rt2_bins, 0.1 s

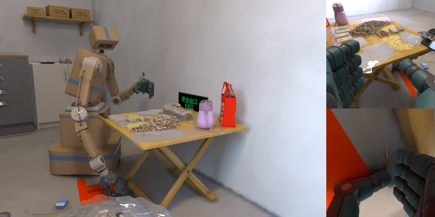R 347 -540 12, 51 -3 -86, 86 -4 51, 8, tips 0 6 169, 43 40 184, 14 40 184, -14 40 184, -43 40 184. L 469 7 617, 9 -97 -24, -100 -9 0, 75, tips 0 52 180, 43 -49 184, 14 -49 184, -14 -49 184, -43 -49 184. Camera 591 -1979 883, 2 98 -20, 100 -1 1

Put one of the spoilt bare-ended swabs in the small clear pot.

0 128 128 128 128 128 128 241 128 128 128 128 128 128 128 128 128 128 128 128 128 128 128 128 128 128 128 128 128 133 128 128 128 128 128 128 128 128 128 128 128 128 128 128 128
